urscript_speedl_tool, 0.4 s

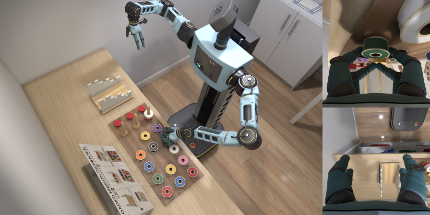R -122 1045 1122, 0 100 0, 59 0 -81, 112, tips 19 -66 131, 19 66 131, -19 66 131, -19 -66 131. L 66 1290 571, -62 77 15, -23 0 -97, 49, tips 19 31 130, 19 -34 131, -19 -6 124, -19 6 124. Base. Camera 1333, 3 86 52, 100 -4 0

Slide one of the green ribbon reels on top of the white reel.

speedl(in_tool([0.000, 0.000, 0.000, 0.00, 0.00, 0.00]), a=5) # right
rq_move(0) # right
set_thumb([0.000, 0.000, 0.000]) # right
set_index([0.000, 0.000, 0.000]) # right
set_middle([0.000, 0.000, 0.000]) # right
set_ring([0.000, 0.000, 0.000]) # right
speedl(in_tool([-0.168, -0.061, -0.089, 0.07, 0.00, 0.08]), a=5) # left
rq_move(175) # left
set_thumb([0.000, 0.037, 0.013]) # left
set_index([0.000, -0.051, 0.023]) # left
set_middle([0.000, -0.046, 0.021]) # left
set_ring([0.000, 0.044, 0.021]) # left
set_base([0.000, 0.000, 0.000])
